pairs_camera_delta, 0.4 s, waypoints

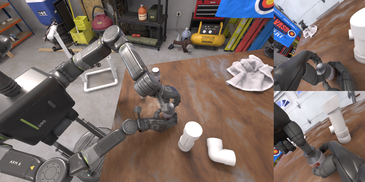R 160 111 661, 57 -40 72, 82 39 -43, 53, tips 16 12 124, 24 80 126, 7 80 125, -10 43 56, -22 42 51. L 158 72 621, 12 63 77, -91 37 -16, 35, tips 16 -20 125, 24 -70 125, 6 -70 125, -10 -43 56, -22 -42 51. Camera 1590, -12 -62 -77

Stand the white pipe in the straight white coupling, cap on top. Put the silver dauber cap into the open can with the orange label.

R: position x=+0 y=-1 z=+0 rotation rx=-0.1 ry=+0.0 rz=-0.1 grip=-15 thumb thumb_x=+2 thumb_y=+31 thumb_z=-7 index index_x=-1 index_y=-15 index_z=-2 middle middle_x=-1 middle_y=-15 middle_z=-4 ring ring_x=+0 ring_y=+0 ring_z=+0 little little_x=+0 little_y=+0 little_z=+0 | L: position x=+2 y=+0 z=+0 rotation rx=+4.0 ry=+23.1 rz=+28.8 grip=-15 thumb thumb_x=+1 thumb_y=-30 thumb_z=-9 index index_x=-1 index_y=+12 index_z=-3 middle middle_x=-1 middle_y=+14 middle_z=-5 ring ring_x=+0 ring_y=+0 ring_z=+0 little little_x=+0 little_y=+0 little_z=+1
